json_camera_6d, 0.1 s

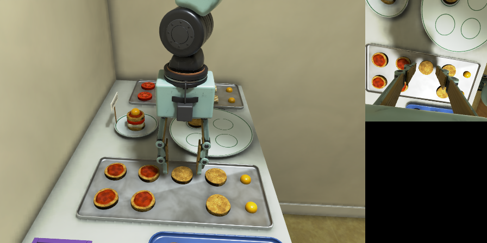R 0 108 693, -3 83 55, 100 3 0, 72. Camera 521, 3 -83 -55
{"arm": {"position": [0.000, 0.108, 0.693], "rotation": [0.014, -0.554, 0.833, 1.000, 0.030, 0.004], "gripper": 0.072}}

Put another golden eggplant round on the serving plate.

{"arm": {"position": [-0.001, 0.115, 0.698], "rotation": [0.013, -0.553, 0.833, 1.000, 0.030, 0.004], "gripper": 0.072}}
